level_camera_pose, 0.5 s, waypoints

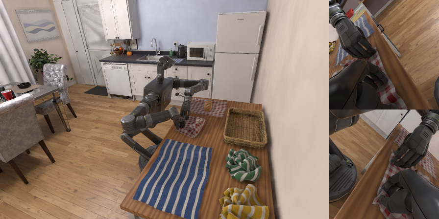R 53 800 1151, 1 100 0, 39 0 92, 0, tips 15 49 122, 21 62 125, 4 59 125, -12 57 122, -28 60 110. L 117 799 1310, 0 100 -2, 39 2 92, 45, tips 15 -10 124, 21 -70 126, 4 -71 126, -13 -69 122, -28 -73 109. Base. Camera 1674, -3 48 88, 100 6 0
R513700538501600500539500592000t500500500i500500500m500500500r500500500l500500500 L529700577500600498539502592045t500500500i500500500m500500500r500500500l500500500 B500500500

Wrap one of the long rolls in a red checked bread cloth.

R513701537500600499539501592000t501512495i500494499m500498499 L529702577500600499539501592026t500498500i500510499m500510499r500510500l500511500
